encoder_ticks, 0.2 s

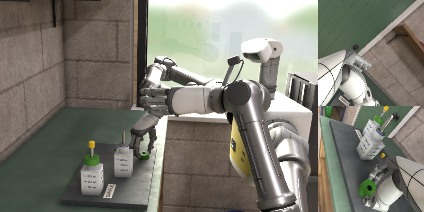R joints 83 72 -69 134 -110 63 -124, 457 -122 902, 0 0 -100, 85 53 0, 35, tips 14 25 134, 25 77 135, 6 76 135, -11 44 64. L joints 30 71 33 129 -88 72 -72, 432 243 1239, 32 -94 -14, -94 -34 9, 104, tips 9 10 133, 25 -112 135, 7 -113 135, -11 -113 131. Torso joints 580. Camera 552 1123 1466, -11 -95 -29, -99 11 3
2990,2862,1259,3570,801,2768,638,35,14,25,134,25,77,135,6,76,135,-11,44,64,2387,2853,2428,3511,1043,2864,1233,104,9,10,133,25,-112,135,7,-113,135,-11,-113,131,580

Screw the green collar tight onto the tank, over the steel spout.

3013,2870,1275,3563,839,2776,625,21,18,67,117,23,54,128,6,55,127,-11,45,61,2387,2853,2429,3511,1043,2865,1233,104,9,10,133,25,-112,135,7,-113,135,-11,-113,131,580
